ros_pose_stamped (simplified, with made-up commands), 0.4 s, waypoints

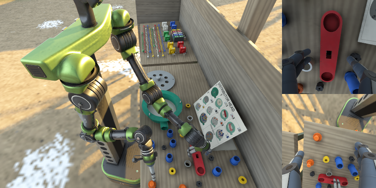R 333 -289 984, 1 0 -100, -52 85 -1, 126, tips 0 -75 146, 12 74 147, -12 74 147. L 615 -115 876, -1 0 -100, 97 22 -1, 93, tips 0 56 146, 12 -55 147, -12 -55 147. Base. Camera 427 -587 1888, -22 66 -72, 97 25 -7
right_pose: {position: {x: 0.3335, y: -0.2892, z: 0.9838}, orientation: {x: -0.270, y: 0.963, z: -0.003, w: 0.003}}
right_gripper: {position: 0.1261}
right_thumb: {thumb_x: 0.0000, thumb_y: -0.0749, thumb_z: 0.1456}
right_index: {index_x: 0.0115, index_y: 0.0737, index_z: 0.1467}
right_middle: {middle_x: -0.0115, middle_y: 0.0737, middle_z: 0.1467}
left_pose: {position: {x: 0.6152, y: -0.1145, z: 0.8755}, orientation: {x: -0.623, y: -0.782, z: 0.001, w: 0.004}}
left_gripper: {position: 0.0934}
left_thumb: {thumb_x: 0.0000, thumb_y: 0.0557, thumb_z: 0.1457}
left_index: {index_x: 0.0115, index_y: -0.0546, index_z: 0.1468}
left_middle: {middle_x: -0.0115, middle_y: -0.0549, middle_z: 0.1466}
base: {forward: 0.0000, left: 0.0000, turn_left: 0.000}

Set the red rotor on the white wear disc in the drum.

right_pose: {position: {x: 0.3338, y: -0.2894, z: 0.9837}, orientation: {x: -0.270, y: 0.963, z: -0.004, w: 0.002}}
right_thumb: {thumb_x: 0.0000, thumb_y: -0.0748, thumb_z: 0.1456}
right_index: {index_x: 0.0115, index_y: 0.0736, index_z: 0.1468}
right_middle: {middle_x: -0.0115, middle_y: 0.0736, middle_z: 0.1468}
left_pose: {position: {x: 0.6157, y: -0.1160, z: 0.8611}, orientation: {x: -0.620, y: -0.785, z: -0.001, w: -0.002}}
left_gripper: {position: 0.0742}
left_thumb: {thumb_x: 0.0000, thumb_y: 0.0447, thumb_z: 0.1458}
left_index: {index_x: 0.0115, index_y: -0.0436, index_z: 0.1468}
left_middle: {middle_x: -0.0115, middle_y: -0.0429, middle_z: 0.1466}
base: {forward: 0.0001, left: -0.0001, turn_left: 0.000}
